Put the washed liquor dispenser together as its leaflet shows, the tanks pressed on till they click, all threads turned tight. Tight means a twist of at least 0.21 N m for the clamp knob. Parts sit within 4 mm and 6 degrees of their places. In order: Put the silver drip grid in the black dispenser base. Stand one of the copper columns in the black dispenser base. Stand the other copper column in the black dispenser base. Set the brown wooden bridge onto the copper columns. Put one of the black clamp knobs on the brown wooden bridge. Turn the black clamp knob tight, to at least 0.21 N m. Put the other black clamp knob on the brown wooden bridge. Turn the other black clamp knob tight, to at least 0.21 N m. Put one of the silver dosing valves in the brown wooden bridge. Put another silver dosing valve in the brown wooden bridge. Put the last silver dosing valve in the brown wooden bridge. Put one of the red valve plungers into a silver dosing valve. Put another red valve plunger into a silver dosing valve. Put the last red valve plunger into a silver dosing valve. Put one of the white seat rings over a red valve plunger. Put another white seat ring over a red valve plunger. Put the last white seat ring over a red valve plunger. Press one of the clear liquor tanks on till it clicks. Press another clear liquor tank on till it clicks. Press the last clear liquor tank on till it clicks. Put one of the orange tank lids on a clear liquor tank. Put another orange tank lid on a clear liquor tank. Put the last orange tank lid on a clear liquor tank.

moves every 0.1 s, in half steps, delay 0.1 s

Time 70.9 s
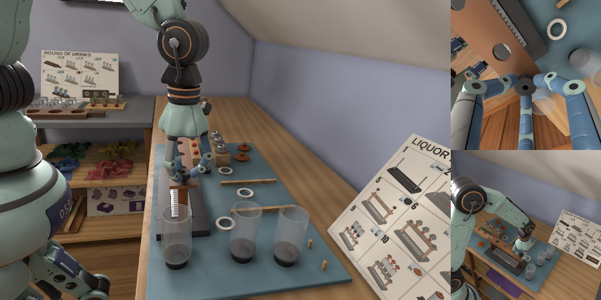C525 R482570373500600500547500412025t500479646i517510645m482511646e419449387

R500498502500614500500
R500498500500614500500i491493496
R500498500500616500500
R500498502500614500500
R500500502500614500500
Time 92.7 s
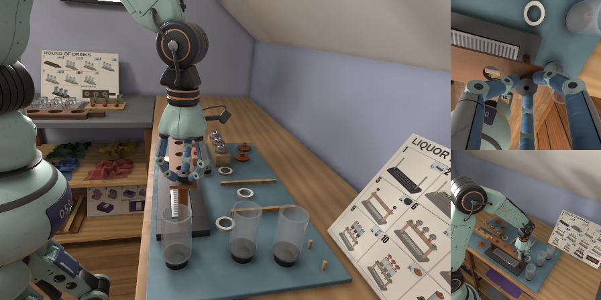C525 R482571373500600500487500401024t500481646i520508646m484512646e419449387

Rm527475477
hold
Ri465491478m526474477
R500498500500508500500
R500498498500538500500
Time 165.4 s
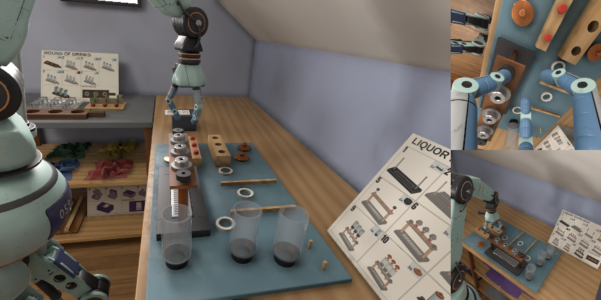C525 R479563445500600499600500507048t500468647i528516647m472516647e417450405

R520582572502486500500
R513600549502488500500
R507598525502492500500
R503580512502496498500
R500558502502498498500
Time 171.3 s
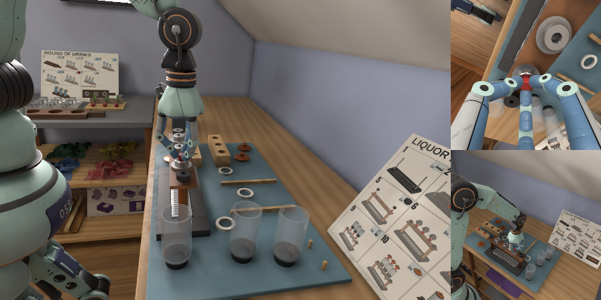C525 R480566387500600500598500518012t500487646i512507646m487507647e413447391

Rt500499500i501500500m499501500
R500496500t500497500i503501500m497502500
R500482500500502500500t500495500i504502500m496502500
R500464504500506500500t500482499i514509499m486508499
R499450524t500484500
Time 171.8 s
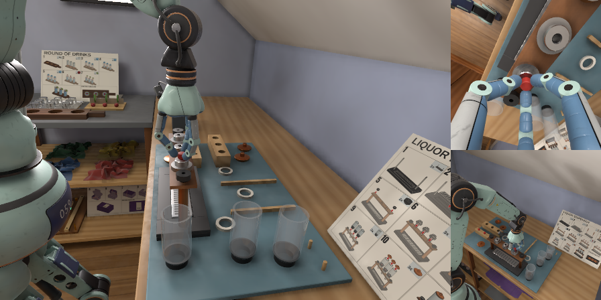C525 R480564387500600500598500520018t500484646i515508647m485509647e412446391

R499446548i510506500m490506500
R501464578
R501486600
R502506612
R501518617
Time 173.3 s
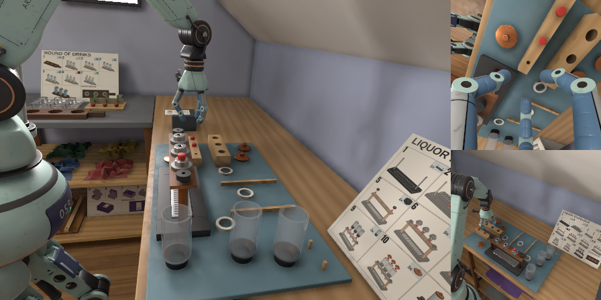C525 R480570464500600499598500518048t500468646i527515646m472516647e425458418

R501582548
R501574524
R501556508
R500536502
R500516500
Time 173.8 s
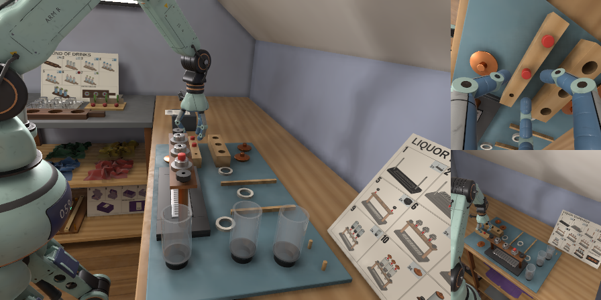C525 R480590476500600499598500518048t500468646i527516646m472516647e434469430

R500506498
hold
hold
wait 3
R500502500
hold
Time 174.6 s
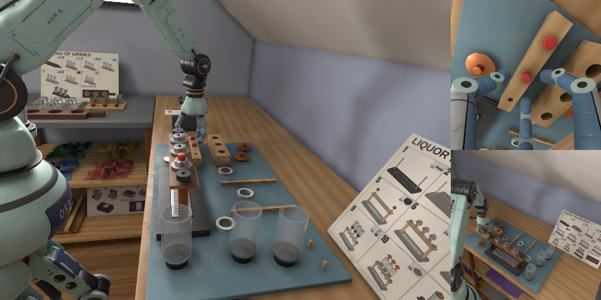C525 R480592476500600500598500518048t500468646i527516646m472516647e434470431

hold
hold
R500512500t500512500i490494500m510494500
R502524500
R502526502t500512500i490494500m511494500
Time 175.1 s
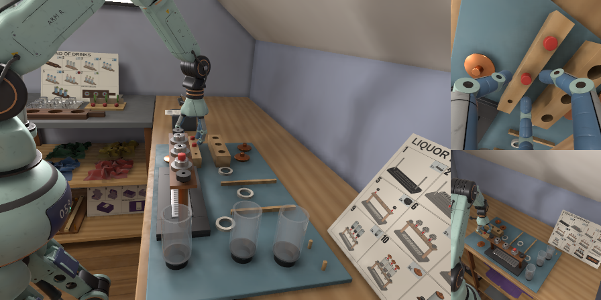C525 R480594476500600500598500518039t500473647i524513647m476514647e435470431

R500518502t500512500i489494500m511494500
R500510500t500505500i496498500m504498500
Rt500505498i494497497m506496497
Rt500508496i489494494m511493494
R500500500t500511494i486492492m514491492
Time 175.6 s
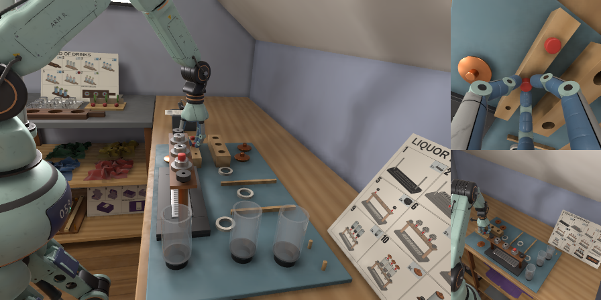C525 R480597476500600500598500518015t500485646i513507646m487508646e436473433

R500496500t500511495m513492493
R500482500i488493494m513493493
R500464500
R500444500
R500426498
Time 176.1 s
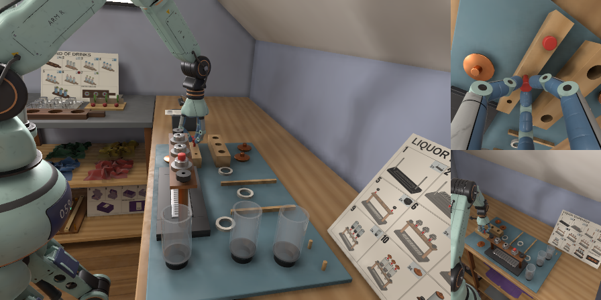C525 R480592476500600500598500518012t500486646i512507646m488507646e435471431

R498406486
R499394472
R498398448
R496412426
R496430408
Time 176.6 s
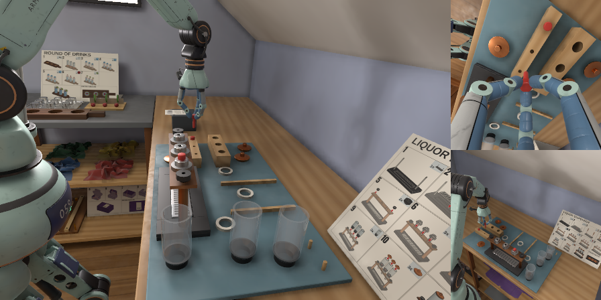C525 R480566467501600500598499518012t500486646i512507646m488508646e425458420

R495448396
R496464388
R495476384
R495482380
R495484380
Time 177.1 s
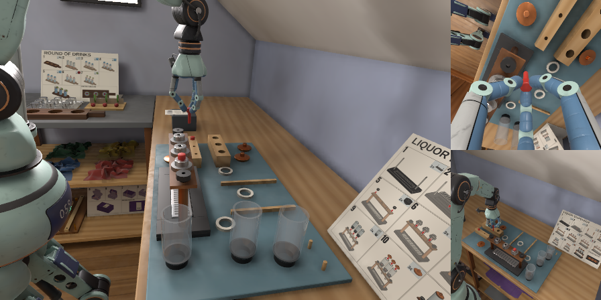C525 R478555438501600501598499518012t500486646i512507646m488508646e413448403

R495486382
R496490386
R495502402
R495514422m512491493
R499522454
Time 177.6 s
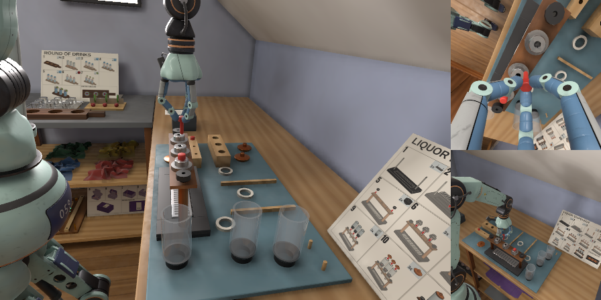C525 R477553409501600501598499518012t500486646i512507646m488508646e404444394

R500524482
R502518496
hold
R500500500
hold
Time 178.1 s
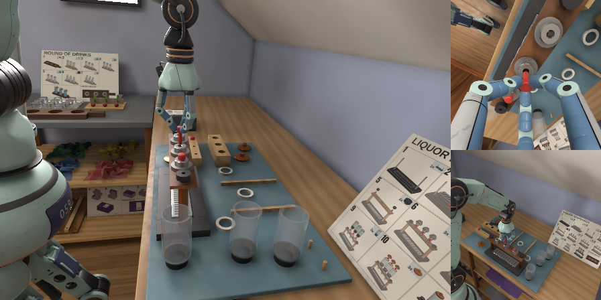C525 R477557405500600500598500518012t500486646i512507646m487507646e406445394

hold
R500504500
R500508500
R500514500
R500520502
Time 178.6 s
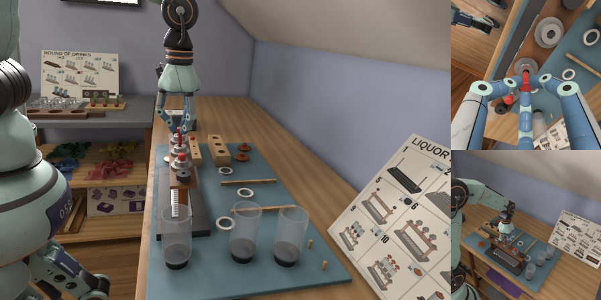C525 R476558405500600500598500518012t500486646i512507646m487507646e406445394

R500530502
R500536500
R500530500
R500522500
R500512500
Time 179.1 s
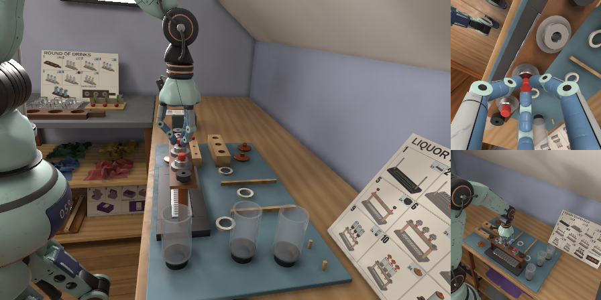C525 R476566405500600500598500518012t500486646i512507646m487507646e411446394

hold
hold
R500500500500496500500t500507496i491495495m509494495
R500500500500494500500t500503499i497498499m503498499
Rt500499500i501501500m499501500
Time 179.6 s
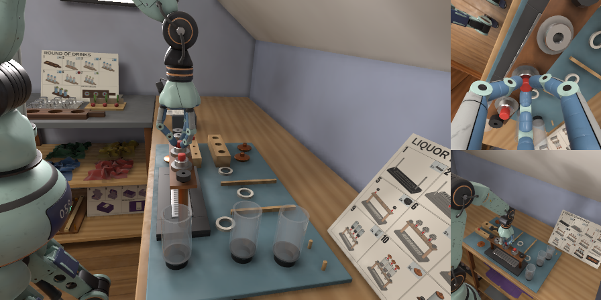C525 R476567405500600500598500520012t500486646i512507646m487507646e412447395

R500496500t500497500i503502500m497502500
R500480502500502500500t500495500i504503500m496503500
R501466508500504500500t500483500i515509500m485508500
R500468534500504500500t500485500i513508500m487507500
R499478566t500489500i510506500m490506500
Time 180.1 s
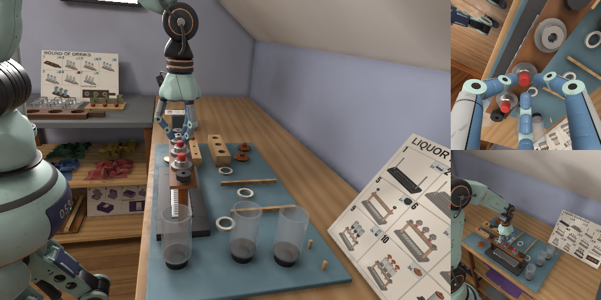C525 R477562407501600500598499519033t500475646i521512646m479512646e409446394

R501494597
R502508614
R501516623
R499518623
R500518625
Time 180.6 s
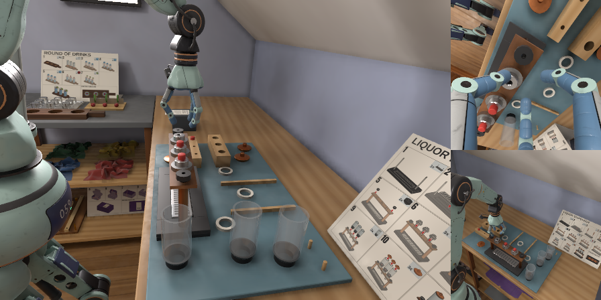C525 R477562435500600499598500518048t500468646i527516646m472516646e413448401

R500518625
R499520623
R499522623
R501528621
R501540617
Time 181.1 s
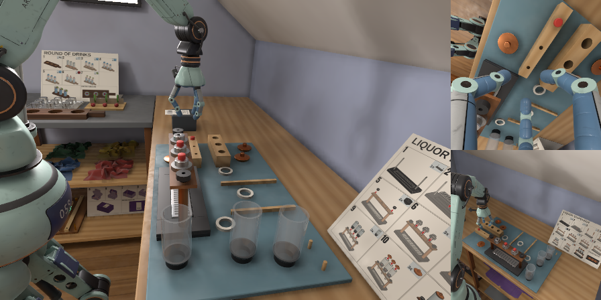C525 R477567468500600499598500518048t500468646i527516646m472516646e423456417

R499560605
R500576589
R501582560
R502578532
R501560510
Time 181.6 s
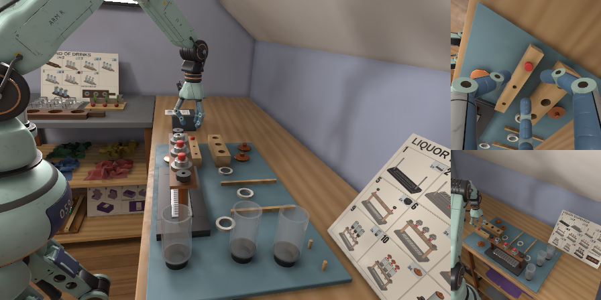C525 R477585491500600499598500518048t500468646i527516646m472516646e431470436

R500538502
R500520500
hold
hold
hold
R502512500t500511500i491495500m509494500
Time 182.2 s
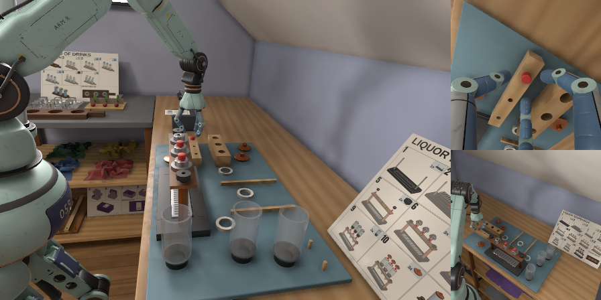C525 R477592492500600500598500518048t500468646i527516646m472516646e433475439

R502524500
R502526500t500511500i491494500m510494500
R500518500t500511500i490494500m510494500
R500510500t500511500i490494500m510495500
Rt500503500i497498500m503499500
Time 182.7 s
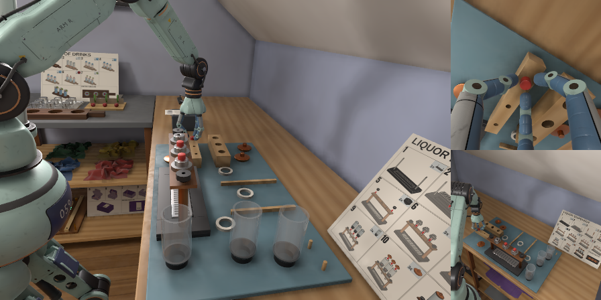C525 R477597492500600500598500518024t500481646i518510646m482510647e435478441

Rt500504498i495497497m506497497
Rt500507496i491495494m510494494
R500498500t500510494i487493492m514492492
R500480500t500510495m513493493
R500460500t500509496i488494494m512493493
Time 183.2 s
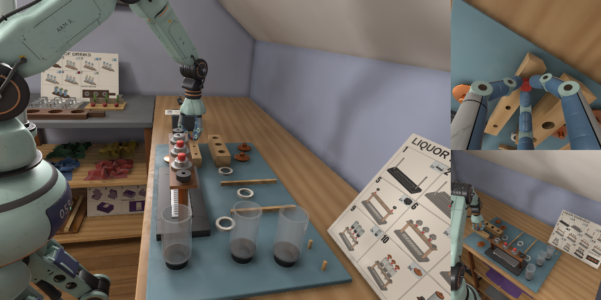C525 R477597492500600500598500518013t500486646i513507645m487507646e435478441

R500436496
R499418488
R498408462
R497408432
R496420408
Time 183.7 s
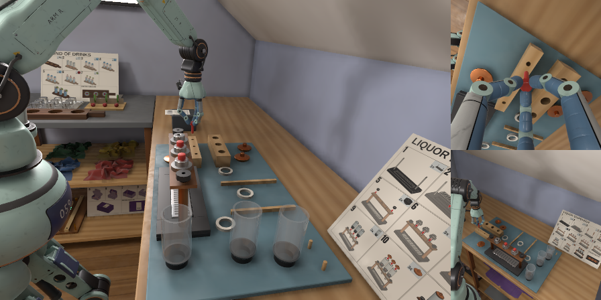C525 R477579488501600500598499518012t500487646i512507645m487507646e429468433

R495432396
R494442390
R493448384
R495452382
R495454382
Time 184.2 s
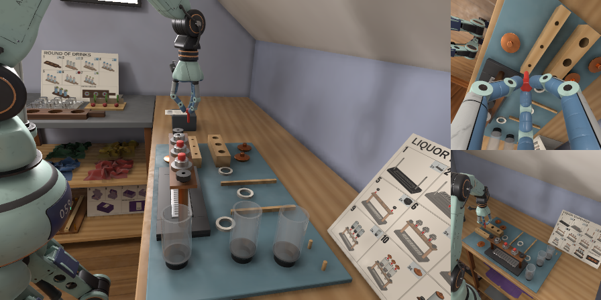C525 R475561460501600501598499518012t500487646i512507645m487507646e418452412

R493460382
R493468382
R495488398
R497508422
R499524456
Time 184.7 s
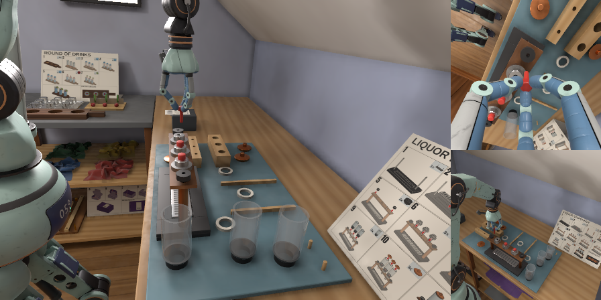C525 R473552430501600501598499518012t500487646i512507645m487507646e405445397

R500528484
R500518496i489494494m511492493
hold
hold
R500506500
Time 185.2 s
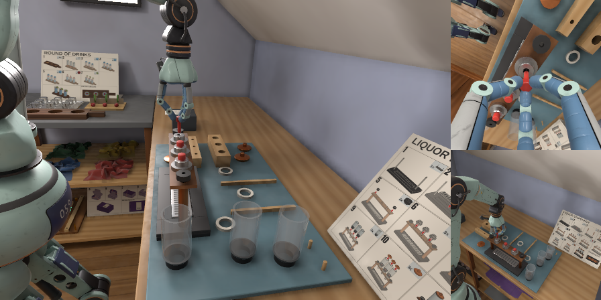C525 R473556424500600500598500518012t500487646i512507645m487507646e406445396

R500510500
R500516500
R500522500
R500530500
R500534500
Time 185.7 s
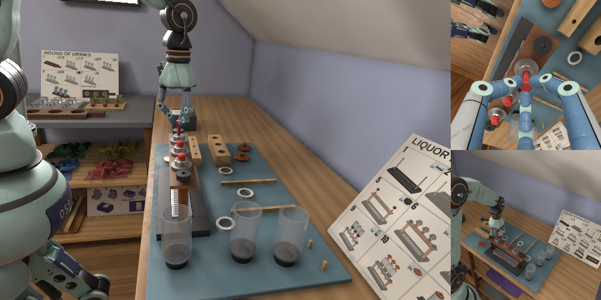C525 R473560424500600500598500518012t500487646i512507645m487507646e408446397

R500530500
R500522500
R500512500
hold
hold
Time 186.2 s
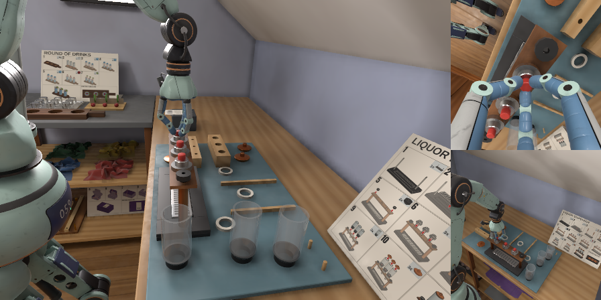C525 R473567424500600500598500518012t500487646i512507645m487507646e412447399

R500500500500496500500t500507497i492495496m509494496
R500500500500494500500t500502499i497498499m503498499
Rt500499500i501501500m499501500
R500496500t500497500i503502500m497501500
R500480500500502500500t500495500i504503500m496502500
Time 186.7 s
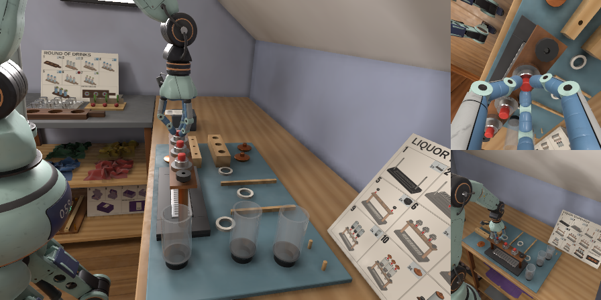C525 R473566424500600500598500521014t500486646i513507646m486507646e412447399

R506464499500506500500t500481500i516509500m485509500
R530460495t500478500i518510500m483511500
R561470489500504500500t500483500i515509500
R591500484500506500500m492505500
R606530480500508500500
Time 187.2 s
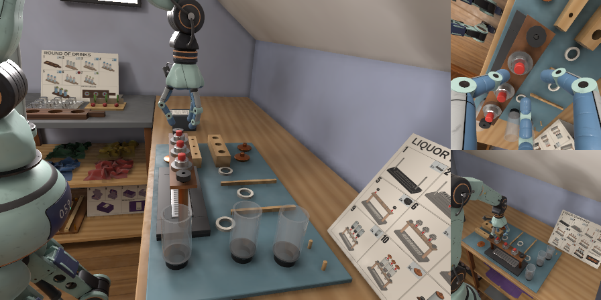C525 R480559422500600500598500517053t500464646i530517646m471517646e412447398

R610550478500510500500
R606560478500512498500
R601572481500512498500
R593584484500512498500
R579598485500510498500
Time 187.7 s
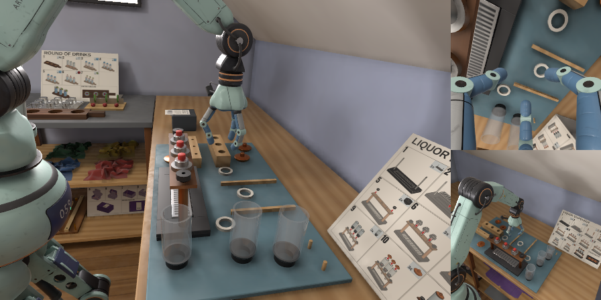C525 R508572417499600500600501508060t500462646i533519646m468519646e437461401

R561604489500508498500
R536598494500506498500
R518586498500504496500
R506562499
R502538500
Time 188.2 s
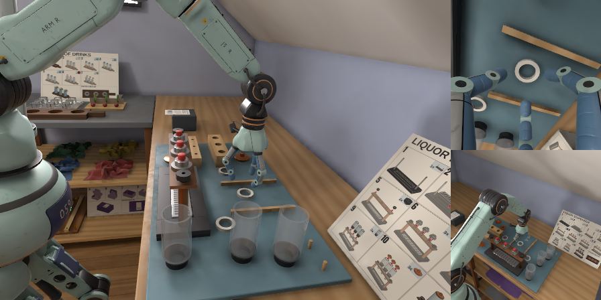C525 R522597414499600500600501501060t500462646i533519646m468519646e456479403

R500520500
hold
hold
hold
R500508500
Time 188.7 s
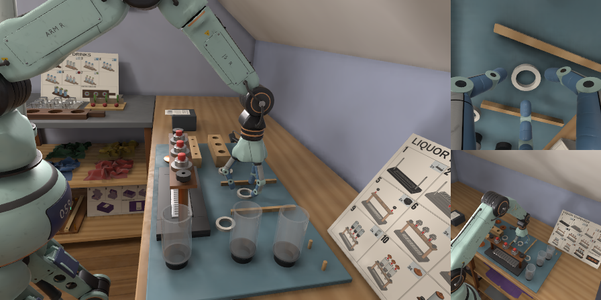C525 R522603414500600500600500501060t500462646i533519646m468519646e458482403

R500518500
R500520500
R500516500
R500510500
R500506500
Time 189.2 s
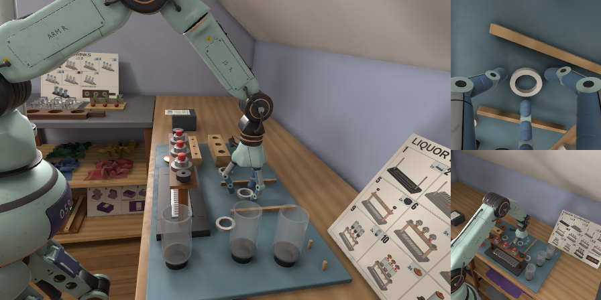C525 R522607414500600500600500501060t500462646i533519646m468519646e459484404

hold
R500502500
hold
Ri500500501
Rt500505501i496497501m504498501
Rt500511500i491494500m510494500
Rt500512500i490494500
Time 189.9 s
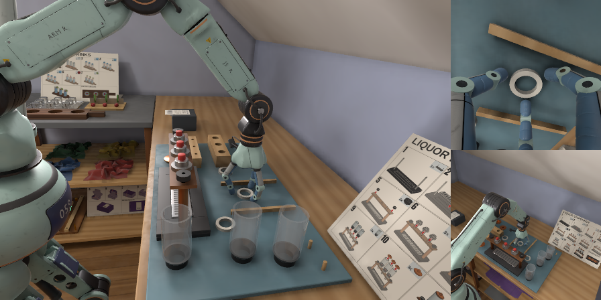C525 R522607414500600500600500501057t500464647i532519647m469518647e459485404

Rt500511500i489494500m510494500
Rt500499500i499499500m500501500
Rt500503498i495497498m504498498
Ri494497497m505497497
Rt500505499i493496498m506496498
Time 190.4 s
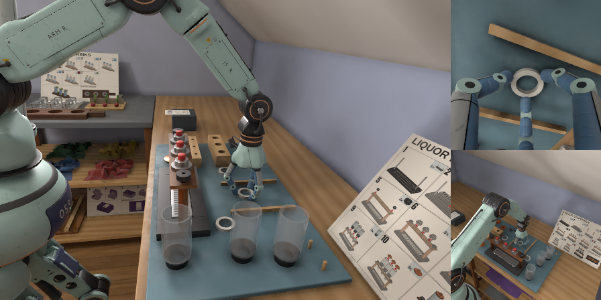C525 R522607414501600500600499501043t500472646i528516647m475515647e459484404

Rt500505499
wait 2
R500492500
R500478500
R498458498
R494440497500498500500
